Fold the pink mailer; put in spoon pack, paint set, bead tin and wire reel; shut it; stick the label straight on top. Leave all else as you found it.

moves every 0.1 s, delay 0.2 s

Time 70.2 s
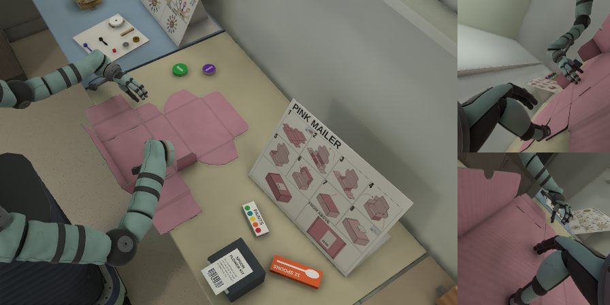C556 R442798445500600504466496594081t513489602i518589604m504591606e435752353 L425792503561568459444573538043t513488604i518433605m504432605e334767487

Rt501505501 L504502496
L505501495t500502500
L505501494t500503500
Rm499500501 L504501496
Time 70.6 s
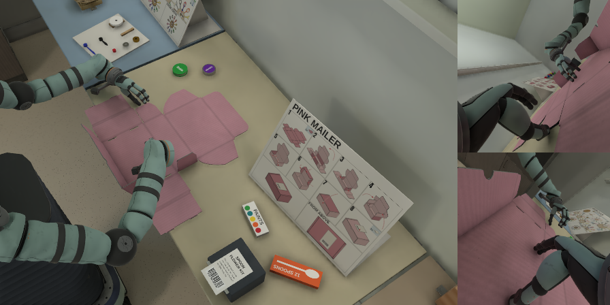C556 R442798445500600504466496594081t513489602i518589604m504590605e435753353 L426794501561568459444573539043t512488604i518433605m504432605e335768486

hold
hold
Lt502501501
hold
Lt503501501
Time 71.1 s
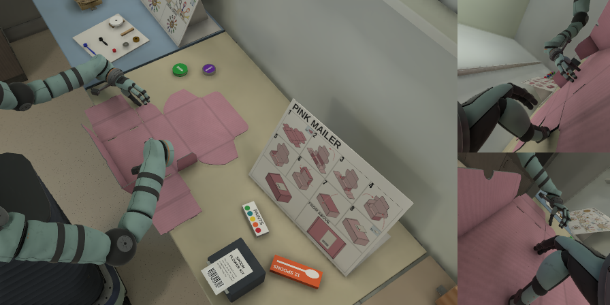C556 R442798445500600504466496594081t512489602i518589604m503590605e435753353 L427793501560569459443573539044t511489605i518433605m504432605e335768485

Rt502505501
hold
Lt503501500
Rt503505501
Lt504501500
hold
hold
hold
Lt504500501
hold
hold
Lt505500501
Lt505500500
hold
hold
hold
Rm500500501
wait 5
Lt505500501
Rm499499502
L503502497
L505502494t506500500
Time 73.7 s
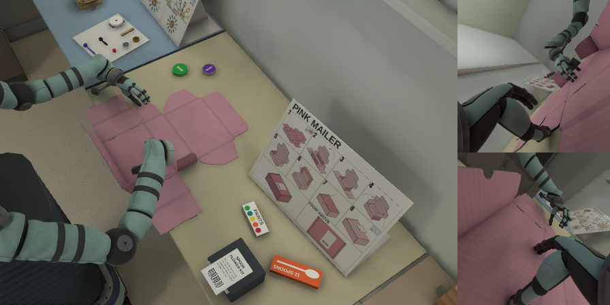C556 R442798446500600504466497594081t513488602i518589604m504590605e435752353 L427793501560569460444573539044t512489605i518433605m504432605e335768485

L506502493499500500500
L505501494500500501500
L505499494500500502500t507496500
Rt503506501 L505496495500500503500t508494500
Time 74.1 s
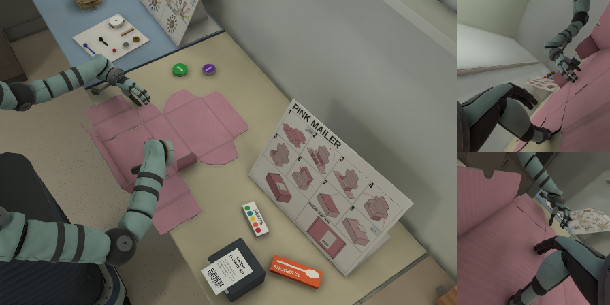C556 R442798446500600504466496594081t513488602i518589604m503589605e435753353 L427793500560570460443572540048t511493604i518433605m504432605e334768485

Rm499500502 L505493495502500504500t508491500
L506490494503500506500t508489500
L506488493504500507500t508487500
L507486491505500508500t509485500
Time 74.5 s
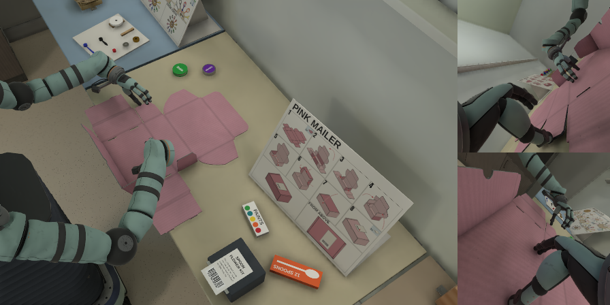C556 R442798446500600504466496594081t513488602i518589604m504590605e435753353 L429790499554576463438565543052t511497604i518433605m504432605e333768486

L509486490505499509500t509484500
L510487489505499509500t510482499
Rt502506501 L511489487505500509500t509482499
Rm499500502 L511491486505500509500t509481499
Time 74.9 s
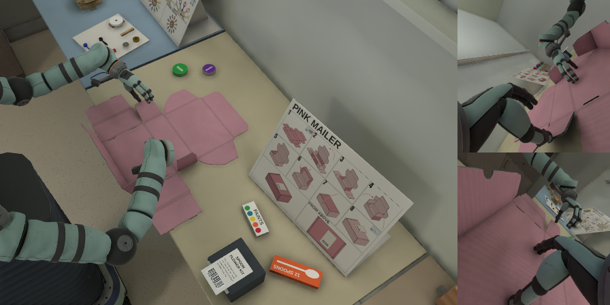C556 R442798446500600504466496594081t513488602i518589604m504590605e435753353 L431784496544585472430552548050t511495604i518433605m504432605e333765490

L507496491502500505500
L494504507496502496500t509484498
Rm499499502 L485513520491503489500
L483520522488502486500t504497499
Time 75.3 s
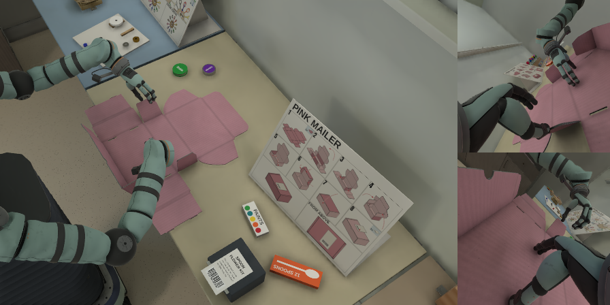C556 R442798445500600504466496594081t513489602i518589604m503590605e435753353 L431781495538589474428546552035t516480604i518433605m504432605e334762492

L486522518490502487500t496508501
L492522511493502491500t493512502
L498519504496501495500t493512502
L502513499
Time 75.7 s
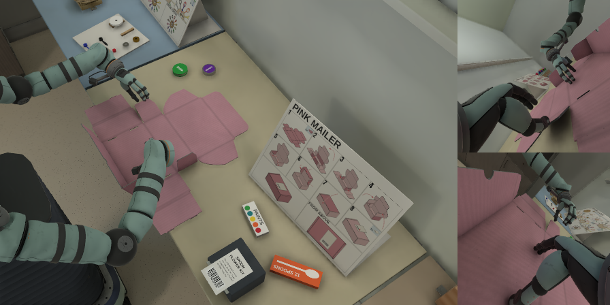C556 R442798445500600504466496594081t513489602i518589604m504590605e435753353 L426791502553575460440566545039t516484604i518433605m504432605e334765490

L504508496500500500500
L505503493
Rt502506501m498498502 L506500492
hold
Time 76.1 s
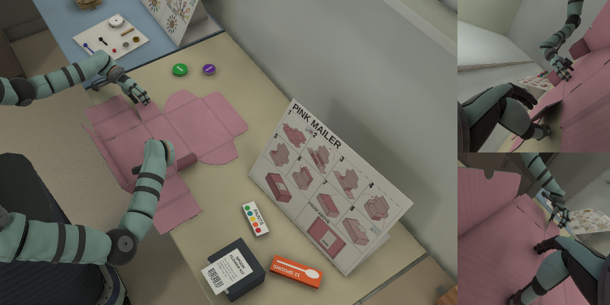C556 R442798445500600504466496594081t513489602i518589604m504590605e435752353 L427794500553574460441567545043t513488605i518433605m504432605e335766488

Lt500501499
hold
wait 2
Rm498497502
L500501502
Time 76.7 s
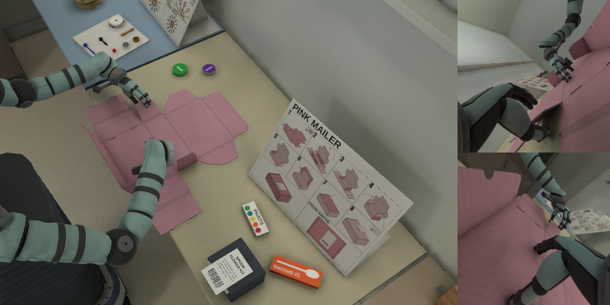C556 R442798445500600504466496594081t513489602i518589604m504590605e435753353 L428794499553574460441567545044t513489604i518433605m504432605e336766487

Rt501506502 L500502502
Lt500500501
hold
Rt502507502
Rt502508502 Lt499502500
Rm499498501 L503496496500501500500
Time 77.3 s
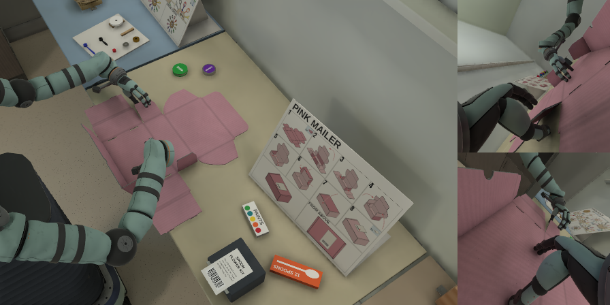C556 R442798446500600504466496594081t512488602i518589604m503589606e435753353 L427794499553574460441567545043t513487605i518433605m504432605e336766487

L507490490500503500500t499503500
Rt502507501m499498501 L509484488499504500500t500501500
L509480488499505500500
Rm499498502 L510480486500506500500t500499500
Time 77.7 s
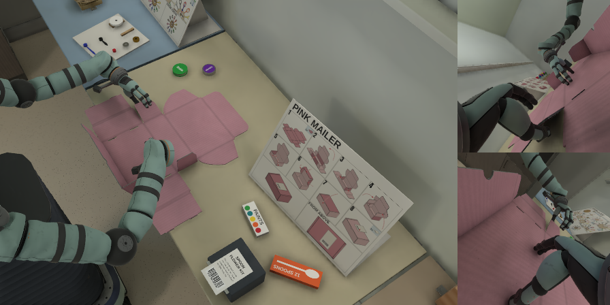C556 R442798446500600504466497594081t513488602i518589604m503590605e435753353 L430789495551574457443567548045t512490605i518433605m504432605e337766487

Rt502506501 L511483484500505500500
L513487482500505501500
L514492479501506501500t501498500
L515498478503506502500t501497500
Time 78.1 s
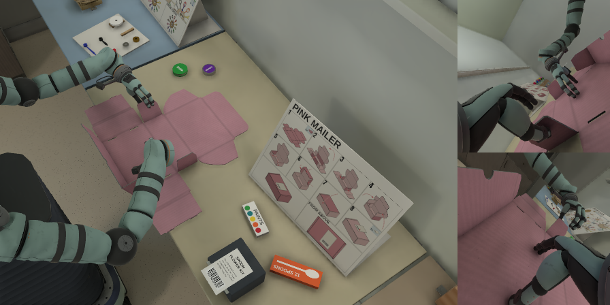C556 R442798445500600503466497594081t513488602i518589604m503590605e435752353 L434782488548575454446566552046t512491605i518433605m504432605e341764487

Rt501506501 L516504478504505504500
L515509479504505504500
L513514481504505504500
Rm499497503 L511518484505505504500
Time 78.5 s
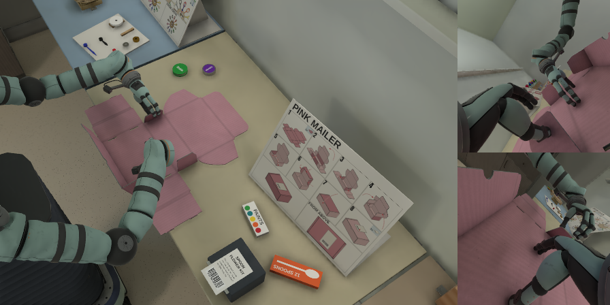C556 R442798445500600503466497594081t513489602i518589604m504590605e435752353 L440784478540579454448561560045t513490605i518433605m504432605e348761484

L510521486505505504500
L507517491503504503500
L503507497
L499490503
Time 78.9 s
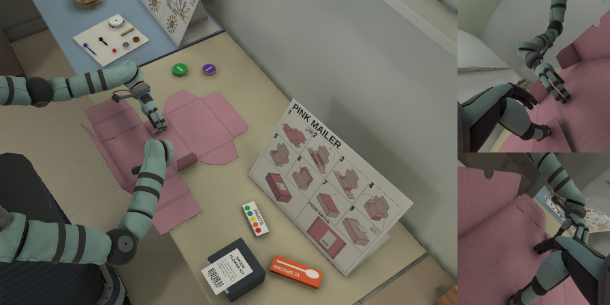C556 R442798445500600504466496594081t513489602i518589604m504590606e435753353 L444792472532584457450554568043t513487605i518433605m504432605e355757481

L496470507499499499500
L490460510498496498500
L483463511497493498500t499501500
Rm498496502 L472474507497490498500
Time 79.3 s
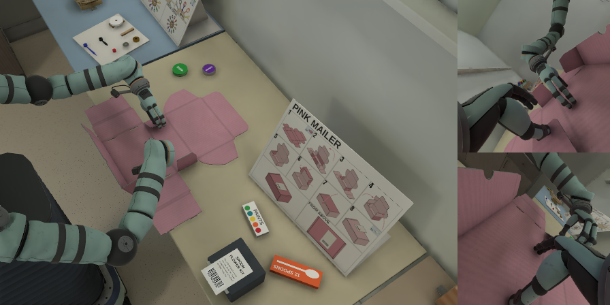C556 R442798445500600504466496594081t513489602i518589604m504590606e435753353 L442781474534584457448555566043t513488605i518433605m504432605e350759484

L460486500497486498500
Rm498496501 L453492496498484498500t500501500
L451493494498484498500e438528486
L451494494498483498500e440524480
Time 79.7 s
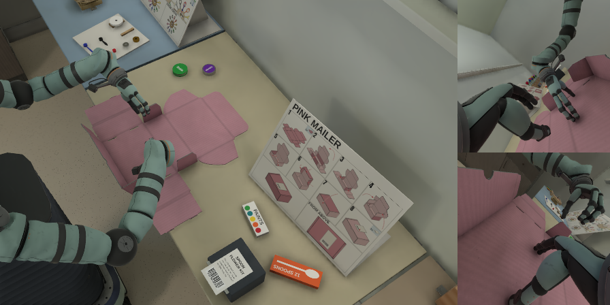C556 R442798445500600504466496594081t513489602i518589604m503590605e435753353 L426773474545582464438558553043t512488605i518433605m504432605e328770486

L451495494498483498500e441519476
L452496493498483499500e443514471
L453497493498483499500e445511464
L454502490498484499500e448509454
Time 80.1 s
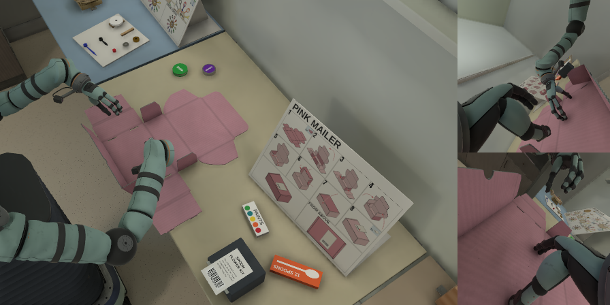C556 R442798445500600503466497594081t513488602i518589604m503590605e435752353 L405771472555580475428560534044t513489605i518433605m504432605e302779475

L456509486499484500500e450505443
L469508489500488500500
Rm499496503 L487503496
Rt502507502 L499501501499499500500
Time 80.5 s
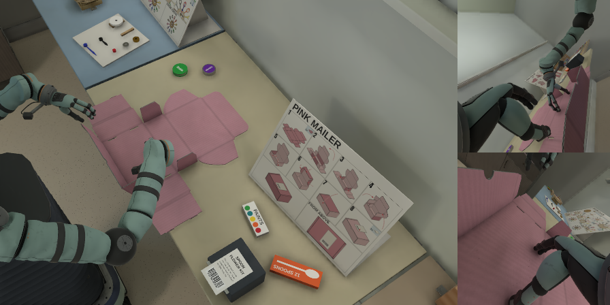C556 R442798445500600503466497594081t512489602i518589604m503590605e435752353 L387773467561579488423562517044t513489605i518433605m504432605e282781454

hold
Rm500496503
Rt502507501
hold
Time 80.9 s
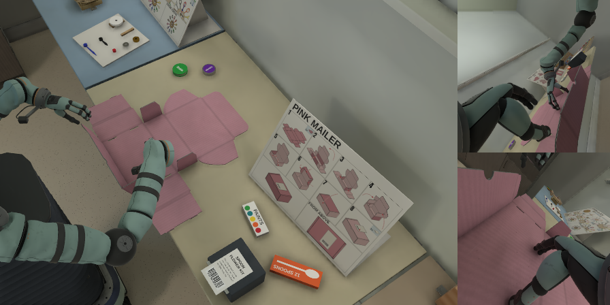C556 R442798446500600504466496594081t512488602i518589604m503589606e435753353 L386773466561578488423562515044t513489605i518433605m504432605e281781453

Rt503507501m500496502 L500504501
L497522501
L495537502e488498484
L502526508500501501500e499500496
Rm500495501 L512508514500502501500e511502515
